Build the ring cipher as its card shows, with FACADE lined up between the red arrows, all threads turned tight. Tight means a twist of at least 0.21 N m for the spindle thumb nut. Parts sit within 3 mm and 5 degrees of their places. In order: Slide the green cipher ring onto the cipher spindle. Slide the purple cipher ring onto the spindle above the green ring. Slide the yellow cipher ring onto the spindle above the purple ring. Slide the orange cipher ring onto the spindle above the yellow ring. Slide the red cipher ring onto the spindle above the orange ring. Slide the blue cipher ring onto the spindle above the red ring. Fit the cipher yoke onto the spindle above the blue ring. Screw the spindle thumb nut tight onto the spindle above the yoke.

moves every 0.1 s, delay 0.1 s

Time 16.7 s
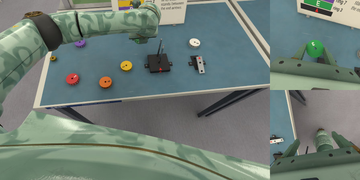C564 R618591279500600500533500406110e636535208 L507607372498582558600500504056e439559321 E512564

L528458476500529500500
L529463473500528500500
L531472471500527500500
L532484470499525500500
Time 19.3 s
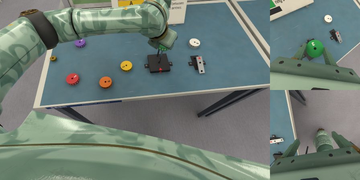C564 R618591279500600500533500406110e636535208 L530599352536582544577500436056e438559321 E512564

hold
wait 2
L499509499
L499519499
L500524500
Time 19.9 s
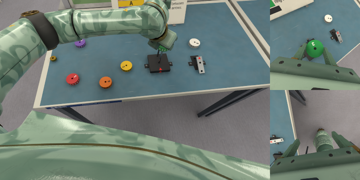C564 R618591279500600500533500406110e636535208 L530601352536582544577500436056e438560321 E512564

L500526500
L500526499
L500526499e501511495
L500527499e501510495
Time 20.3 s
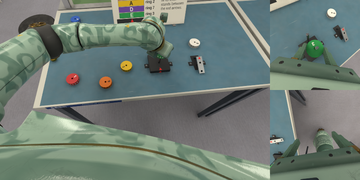C564 R618591279500600500533500406110e636535208 L530613352536582544577500436056e439566319 E512564

L500526500
L499522499
L499516499
L500511500
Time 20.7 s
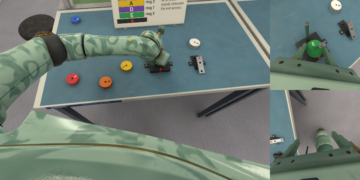C564 R618591279500600500533500406110e636535208 L531623352536582544577500436056e439571316 E512564

L500506500
hold
hold
hold
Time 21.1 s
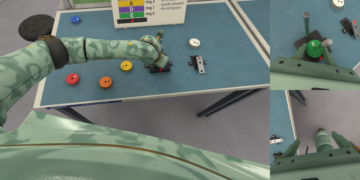C564 R618591279500600500533500406110e636535208 L530628352536582544577500436056e440572315 E512564

L500500499
L500500500500500500514
hold
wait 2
L499493498
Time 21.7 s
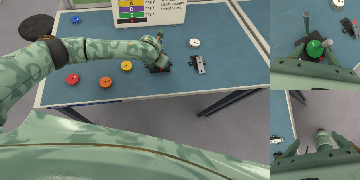C564 R618591279500600500533500406110e636535208 L530628352536582544577500436070e440572315 E512564

L498481497
L495469496
L492460492
L491456488e488479510
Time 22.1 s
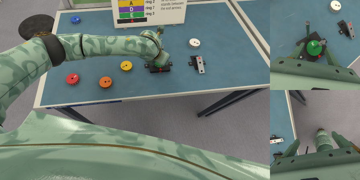C564 R618591279500600500533500406110e636535208 L530622351536582544577500436070e438570317 E512564

L490454487e489475510
L488455488500499500500
L486455491500497500500
L476466500499490501500
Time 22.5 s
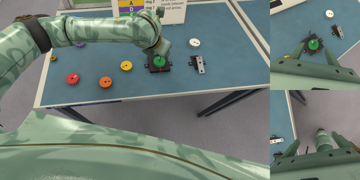C564 R618591279500600500533500406110e636535208 L526603346537582545577500436070e432560321 E512564

L460486514499480501500
L450502524500473500500
L447509527500471500500
L447512526500471501500
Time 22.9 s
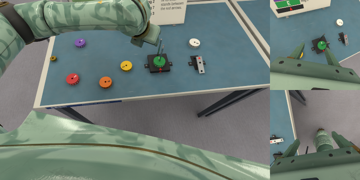C564 R618591279500600500533500406110e636535208 L509593350524582553591500459070e424554321 E512564

L447513524500471501500
L448515524500471500500
L447517524500470500500
L448517523500470501500
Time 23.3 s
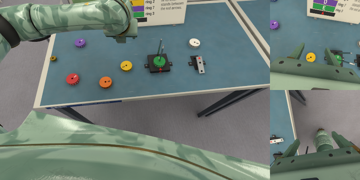C564 R618591279500600500533500406110e636535208 L486598362499582558600500503070e415555318 E512564

L449517522500471501500e491499497
L449517521500471501500
L449517521500471500500
L450518520500471500500
